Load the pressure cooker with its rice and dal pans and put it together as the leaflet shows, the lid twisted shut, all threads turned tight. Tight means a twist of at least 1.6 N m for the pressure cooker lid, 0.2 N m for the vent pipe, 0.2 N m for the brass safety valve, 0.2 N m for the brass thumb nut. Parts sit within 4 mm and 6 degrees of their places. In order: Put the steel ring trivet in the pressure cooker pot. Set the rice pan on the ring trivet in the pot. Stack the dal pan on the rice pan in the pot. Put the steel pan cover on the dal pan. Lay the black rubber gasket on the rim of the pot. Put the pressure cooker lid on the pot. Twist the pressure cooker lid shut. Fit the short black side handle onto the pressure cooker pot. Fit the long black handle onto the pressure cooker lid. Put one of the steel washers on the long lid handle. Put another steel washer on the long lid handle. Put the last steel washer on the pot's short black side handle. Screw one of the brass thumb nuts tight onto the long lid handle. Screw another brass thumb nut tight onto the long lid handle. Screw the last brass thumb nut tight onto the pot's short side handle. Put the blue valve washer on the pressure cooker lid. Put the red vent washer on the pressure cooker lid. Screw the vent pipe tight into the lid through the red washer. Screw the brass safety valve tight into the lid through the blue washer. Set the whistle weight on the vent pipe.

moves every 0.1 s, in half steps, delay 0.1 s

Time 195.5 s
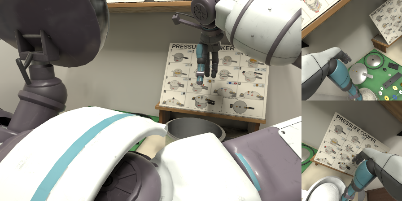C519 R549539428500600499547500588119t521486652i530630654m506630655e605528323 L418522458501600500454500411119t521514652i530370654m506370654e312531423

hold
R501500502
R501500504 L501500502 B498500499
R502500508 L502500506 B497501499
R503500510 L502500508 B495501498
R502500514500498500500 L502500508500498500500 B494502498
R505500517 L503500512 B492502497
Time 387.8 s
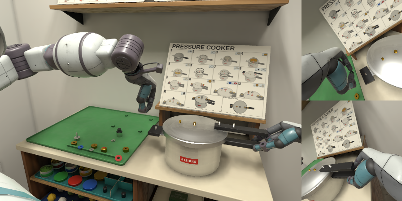C519 R589588396422557526533501595010t522537653i523581654m509555578e582575252 L501570427500600500469500405003t524460634i527428635m508445581e383527436

L587488477499506498500
L583494478
L577500479499504498500e573496487
Re498502501 L577500479e572490483
L577500479501504498500e570494481
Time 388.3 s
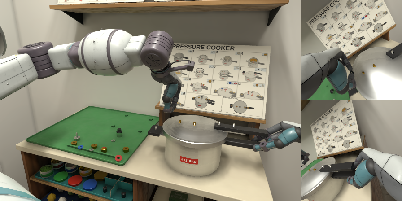C519 R589588396422557526533501595010t521537653i523581654m509555578e581574252 L523567422500600499466499406003t524460634i527428635m508445581e404525432

L577508477e573500478
Re501494498 L577500479
L575502480502502499500
L575496480501504498500
L575504478
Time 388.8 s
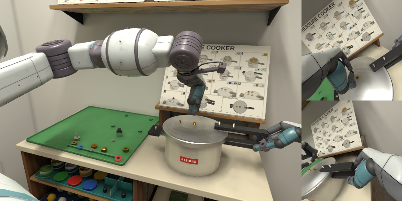C519 R589588396422557526533501595010t522537653i523581654m509555578e582575252 L542568416499600500463500407003t524460634i527428635m508445581e423525426

L577504479499504498500
L577504479
L575502480502504499500e564496462
L570500481
L560498484501502498500
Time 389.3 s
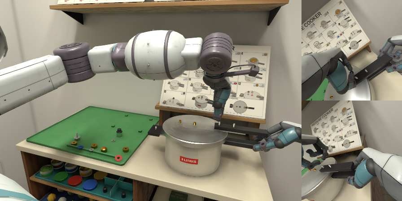C519 R589588396422557526533501595010t522537653i523581654m509555578e582575252 L562569411499600500461499408003t524460634i527428635m508445581e441525417

L537502490
hold
hold
hold
hold
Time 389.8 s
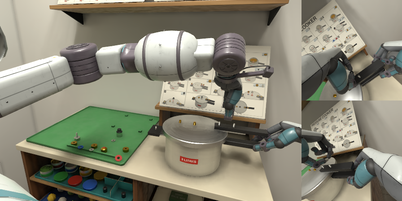C519 R589588396422557526533501595010t522537653i523581654m509555578e582575252 L567569410500600500460500408003t524460634i527428635m508445581e445526414

hold
L507500486
L512504474
L515508471
L513510478
L507508488
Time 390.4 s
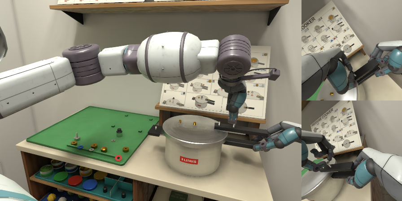C519 R589588396422557526533501595010t522537653i523581654m509555578e582575252 L569570405500600500460500408003t524460634i527428635m508445581e448527412

L501504496
hold
Rt504530489
hold
L500504500
L500508500
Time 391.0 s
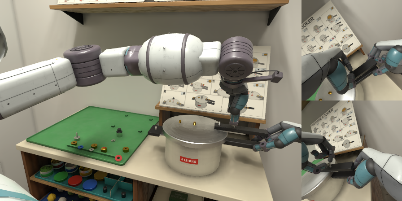C519 R589588396422557526533501595010t522537653i523581654m509555578e582575252 L569571405500600500460500408003t524460634i527428635m508445581e448527412

L500510500
L500510500e498496501
L500500500e502502499
Le500500500
hold
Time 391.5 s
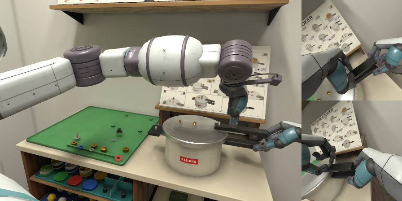C519 R589588396422557526533501595010t522537653i523581654m509555578e582575252 L569572405500600500460500408003t524460633i527428635m508445581e448528412

hold
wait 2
L501502502
hold
hold
L498500501
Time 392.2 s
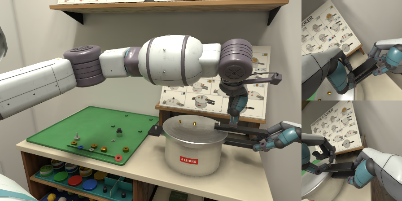C519 R589588396422557526533501595010t522537653i523581654m509555578e582575252 L569572405500600500460500408003t524460633i527428635m508445581e448528412

L498500499
L497500497
L501500496
L503500495
L505500497
